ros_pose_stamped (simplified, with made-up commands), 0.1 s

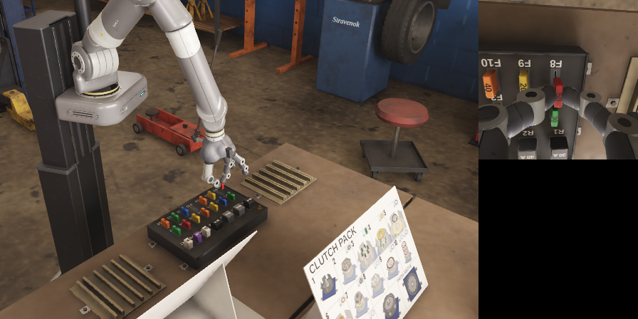R 482 -34 91, 6 10 -99, 44 89 11, 2, tips 0 -13 175, 30 95 176, 0 12 178, -30 95 176. Base. Camera 878 -1318 983, -21 83 -52, 97 26 2
pose: {position: {x: 0.4822, y: -0.0341, z: 0.0913}, orientation: {x: 0.227, y: 0.972, z: 0.053, w: 0.017}}
gripper: {position: 0.0018}
thumb: {thumb_x: 0.0000, thumb_y: -0.0135, thumb_z: 0.1750}
index: {index_x: 0.0303, index_y: 0.0952, index_z: 0.1758}
middle: {middle_x: 0.0000, middle_y: 0.0116, middle_z: 0.1777}
ring: {ring_x: -0.0303, ring_y: 0.0945, ring_z: 0.1764}
base: {forward: 0.0000, left: 0.0000, turn_left: 0.000}

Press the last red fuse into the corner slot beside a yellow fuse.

pose: {position: {x: 0.4817, y: -0.0342, z: 0.0872}, orientation: {x: 0.228, y: 0.972, z: 0.051, w: 0.017}}
gripper: {position: 0.0000}
thumb: {thumb_x: 0.0000, thumb_y: 0.0118, thumb_z: 0.1612}
index: {index_x: 0.0303, index_y: 0.0948, index_z: 0.1760}
middle: {middle_x: 0.0000, middle_y: -0.0282, middle_z: 0.1527}
ring: {ring_x: -0.0303, ring_y: 0.0947, ring_z: 0.1764}
